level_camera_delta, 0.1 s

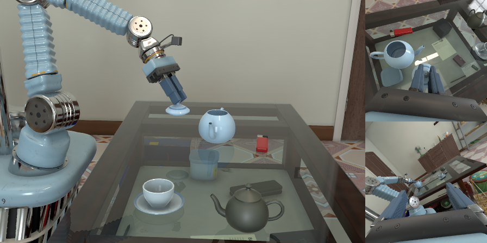R -698 114 743, 100 7 5, 2 42 -91, 94. L -10 279 1054, 51 77 -38, -60 0 -80, 15. Camera 419, 0 31 95, 100 -1 0

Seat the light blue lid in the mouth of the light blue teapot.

R500500500500500500500 L542488516500482500485
